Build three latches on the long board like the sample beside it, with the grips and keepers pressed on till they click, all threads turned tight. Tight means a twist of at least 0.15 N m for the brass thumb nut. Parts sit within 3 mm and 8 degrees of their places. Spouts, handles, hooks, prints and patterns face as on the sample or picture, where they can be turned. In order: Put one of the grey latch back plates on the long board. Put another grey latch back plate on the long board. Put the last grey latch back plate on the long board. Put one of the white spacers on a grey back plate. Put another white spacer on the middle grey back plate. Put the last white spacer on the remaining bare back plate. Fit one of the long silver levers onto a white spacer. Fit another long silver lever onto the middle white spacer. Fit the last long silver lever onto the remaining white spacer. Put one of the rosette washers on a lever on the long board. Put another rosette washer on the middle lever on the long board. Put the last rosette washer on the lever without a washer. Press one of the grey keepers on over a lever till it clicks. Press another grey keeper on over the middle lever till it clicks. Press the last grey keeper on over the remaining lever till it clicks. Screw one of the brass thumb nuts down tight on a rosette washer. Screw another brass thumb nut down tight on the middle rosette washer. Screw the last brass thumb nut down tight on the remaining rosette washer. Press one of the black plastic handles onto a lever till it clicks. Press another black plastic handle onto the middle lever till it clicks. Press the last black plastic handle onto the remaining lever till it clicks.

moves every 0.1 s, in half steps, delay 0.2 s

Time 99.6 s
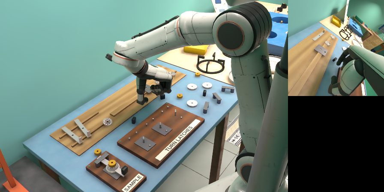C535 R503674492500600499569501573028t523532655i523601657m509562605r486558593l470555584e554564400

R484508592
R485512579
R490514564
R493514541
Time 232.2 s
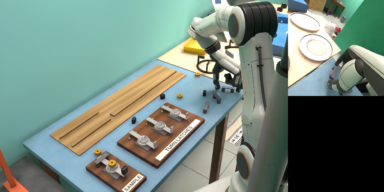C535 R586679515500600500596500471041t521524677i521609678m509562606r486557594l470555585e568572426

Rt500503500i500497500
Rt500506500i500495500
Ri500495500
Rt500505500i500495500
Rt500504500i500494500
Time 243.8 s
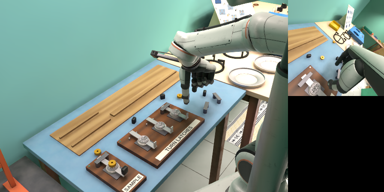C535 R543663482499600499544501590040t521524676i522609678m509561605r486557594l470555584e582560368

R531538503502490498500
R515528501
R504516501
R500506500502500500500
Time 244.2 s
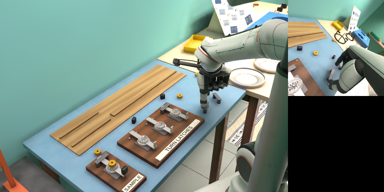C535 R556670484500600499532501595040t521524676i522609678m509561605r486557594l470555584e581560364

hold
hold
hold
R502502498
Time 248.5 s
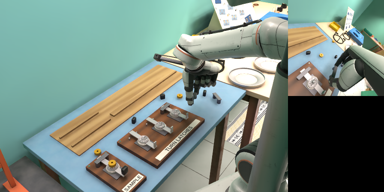C535 R540661477500600501545499589029t521532676i521601678m509564589r486560580l469559572e586561365

R407504459496516501500
R407510459497516503500
R410514463497514503500
R421520466497514503500
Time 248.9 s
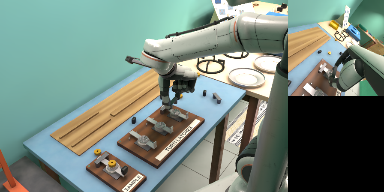C535 R520661468501600501556498583029t521532676i521601678m509564589r486560580l469559572e580559376

R437526473498512502500
R462526484
R482522492498502502500
R497514497
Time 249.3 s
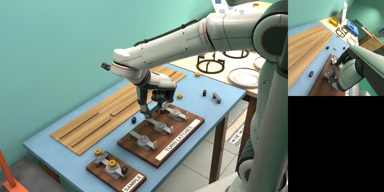C535 R503665461501600501564499576029t521532676i521601678m509564589r486560580l469559572e567559385

R502504500
R502498502498500500500
hold
hold
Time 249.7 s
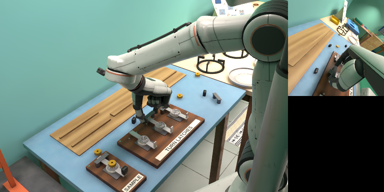C535 R500669460500600501565499576029t521532676i521601678m509564589r486560580l469559572e564560386

hold
R504502501
R507506503500496500500
R507506503
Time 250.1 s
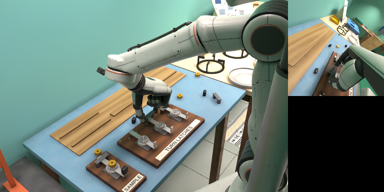C535 R500668460500600500565500576029t521532676i521601678m509564589r486560580l469559572e564560386

R504504501t500512498r499501499
R502504500
R502506500
R500504498
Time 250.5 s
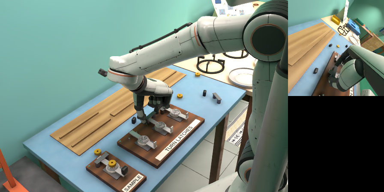C535 R501670460500600500564500577029t521532676i521601678m509564589r486560580l469559572e565560386

R499500496
R497498495
R497498495
hold
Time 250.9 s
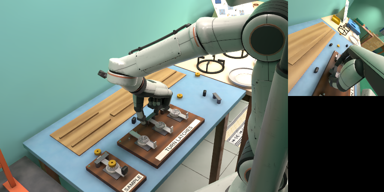C535 R501671460501600500564500577029t521532676i521601678m509564589r485560580l469559572e564560386

hold
R502498502
R505498503
R505498503
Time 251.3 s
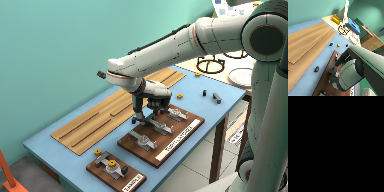C535 R500671459501600500564500577029t521532676i521601678m509564589r485560580l469559572e564560386

hold
R502500502
hold
R502502500
R502504500
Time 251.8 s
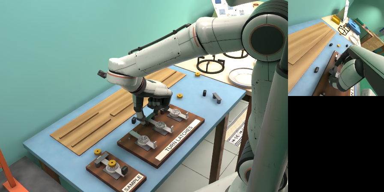C535 R501671460500600500564500577029t521532676i521601678m509564589r485560580l469559572e564560386

R502504500
R502502500
R502504500
R502506500
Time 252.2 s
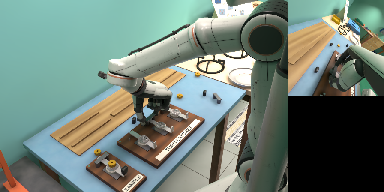C535 R501672460500600500564500577029t521532676i521601678m509564589r485560580l469559572e563560387

R502506500
R502504500
R502506500
R502508500
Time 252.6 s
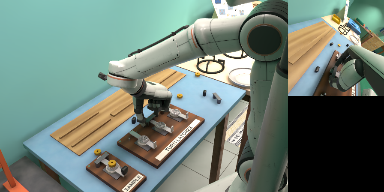C535 R501673460500600500564500577029t521532676i521601678m509564589r485560580l469559572e563560387

hold
R502498500
hold
hold
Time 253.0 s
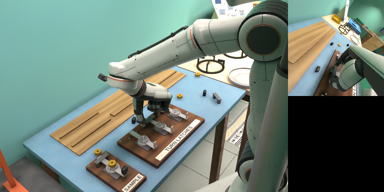C535 R500674460500600500564500577029t521532676i521601678m509564589r485560580l469559572e562560387

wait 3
R504500499t501516497i502483497m500500501r500501500l500500501
Rt502529492i504471492m500500502r500500501
R502502500t503538488i505463488m500500501
R502506500t503538488l501500500
R502508500t503539488i506462487m500500499r500501499
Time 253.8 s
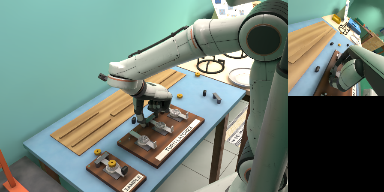C535 R501674460500600500564500577028t521533676i521600678m509564590r485561580l468559573e563560387

R502510500
R502514500m500500499
R502516500
R502518500
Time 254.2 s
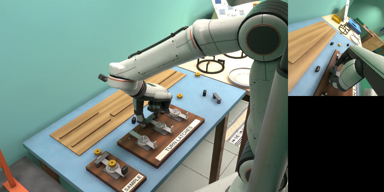C535 R501674460500600500564500577027t520533676i520600677m509564590r486561580l469559573e562560387

R502520500
R500500502500500500500
R502500502
R502502500
hold
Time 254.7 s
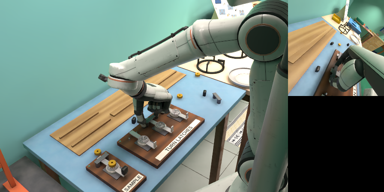C535 R501674460500600500564500577027t520534676i521600677m509564589r486561580l469559573e562560387

hold
hold
R502498500500500500500
hold
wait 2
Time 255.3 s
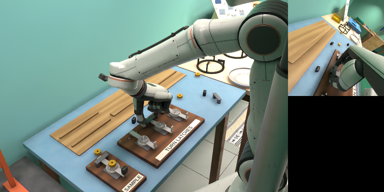C535 R501674460500600499564501576027t520533676i521600677m509564589r486561580l469559573e563560387

Rt505539488i506462488l500500499
R502500500t502520496i503480496
Rt499500500i500499500l500500501
R502502500502498500500t500499500i500501500l500500501
Rt500499500i500501500
Rt500499500i500501500l501500500
Rt500498500i500502500
Rt500491500i500508500m500499506r500497504l501498503
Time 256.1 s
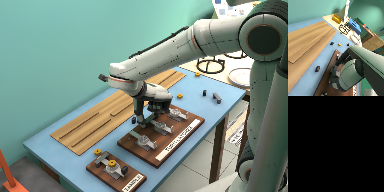C535 R501675460500600500564500577031t520531676i520603678m509564589r486561580l468559573e563560387

Rt501492500i501507500m500499508r500498504l500499505
Rt501496500i501503500m500500508r500498509l501499506
Rm500500508r500499507l501499503
Rm500499507r500500505l501500502
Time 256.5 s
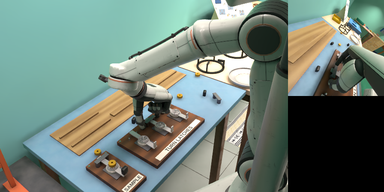C535 R501675460500600500564500577041t520524676i521610678m509563595r486559583l468558576e563560387

Rm500499505r500500503l500500502
Rr500500503l500500502
Rm500500501l500500502
R502492500r500499502l501500502
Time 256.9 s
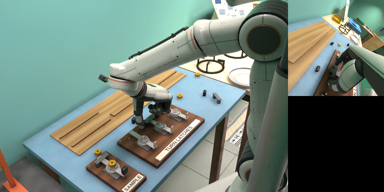C535 R501675460500600500564500577041t521524676i521609678m509562604r486558591l469557580e563560387

R502480500
R512466506500496500500l501499501
R532454515500488498500l500499501
R556454531500478500500m500500501
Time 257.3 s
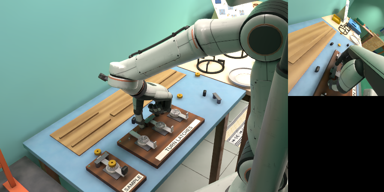C535 R501673460500600500564500577041t521524676i521609678m509562605r486557594l469557583e564560387

R577470542500472500500l501499501
R591486549500466500500l501499501
R591494549502466500500
R593494551502466500500
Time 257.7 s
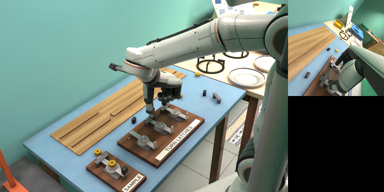C535 R511665466500600500552500586041t521524676i521609678m509562606r486557594l469556584e576559380

R593496549502466500500
R593498549503464497500
R589500548503466497500
R582500545502470500500
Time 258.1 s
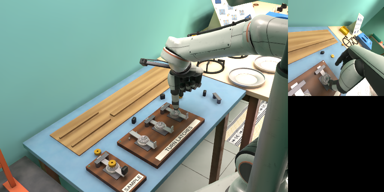C535 R531664477500600498527502596041t521524676i521609678m509562606r486557594l470555584e584560368

R570500540502474500500
R561502534504478499500
R558504532504478499500
R556506529502480500500
